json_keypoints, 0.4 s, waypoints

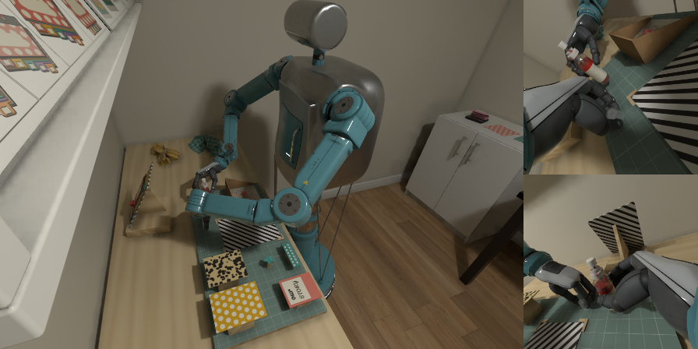R 460 8 893, 14 88 -45, 99 -15 1, 25, tips 16 26 124, 21 66 125, 4 66 126. L 478 113 834, 0 0 -100, -2 100 0, 17, tips 15 -29 124, 24 -61 125, 6 -61 125. Base. Camera 491 807 1550, -25 -77 -59, -96 29 3
{"right": {"points": [443.5, -97.9, 947.2, 438.0, 11.2, 892.7, 482.4, 4.5, 893.2], "thumb": [15.5, 25.9, 124.2], "index": [21.0, 65.8, 125.1], "middle": [4.1, 65.8, 125.5]}, "left": {"points": [477.9, 112.2, 953.6, 477.3, 131.3, 833.6, 478.0, 93.9, 833.5], "thumb": [15.5, -28.5, 124.2], "index": [24.1, -61.0, 125.2], "middle": [6.2, -60.9, 125.3]}, "base": [0.0, 0.0, 0.000]}

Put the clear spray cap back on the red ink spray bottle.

{"right": {"points": [443.4, -98.0, 947.3, 445.1, 10.1, 892.9, 475.2, 5.5, 893.3], "thumb": [17.3, 52.9, 115.2], "index": [19.9, 49.5, 119.6], "middle": [4.5, 54.9, 121.4]}, "left": {"points": [480.4, 110.2, 974.6, 480.0, 121.6, 854.7, 480.2, 99.4, 854.6], "thumb": [16.4, -43.0, 120.3], "index": [22.9, -54.1, 123.2], "middle": [5.8, -53.9, 122.9]}, "base": [0.1, 0.0, 0.000]}
